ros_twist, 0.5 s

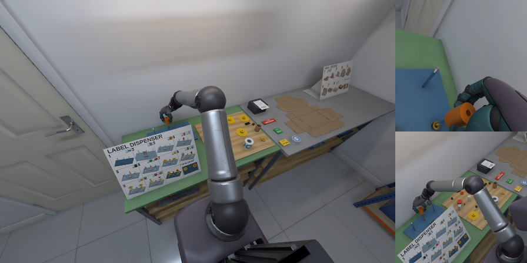R 709 69 127, 0 0 -100, 67 74 0, 25, tips 15 26 124, 24 66 125, 6 66 125, -10 43 56, -22 41 51. Base. Camera 16 124 763, 62 -25 -75, -37 -93 0

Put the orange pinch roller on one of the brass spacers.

twist: {linear: {x: 0.001, y: 0.001, z: -0.130}, angular: {x: 0.00, y: 0.02, z: 0.00}}
gripper: {position: 0.010}
thumb: {thumb_x: 0.000, thumb_y: 0.000, thumb_z: 0.000}
index: {index_x: 0.000, index_y: 0.000, index_z: 0.000}
middle: {middle_x: 0.000, middle_y: 0.000, middle_z: 0.000}
ring: {ring_x: 0.000, ring_y: 0.000, ring_z: 0.000}
little: {little_x: 0.000, little_y: 0.000, little_z: 0.000}
cmd_vel: {linear: {x: 0.000, y: 0.000}, angular: {z: 0.000}}
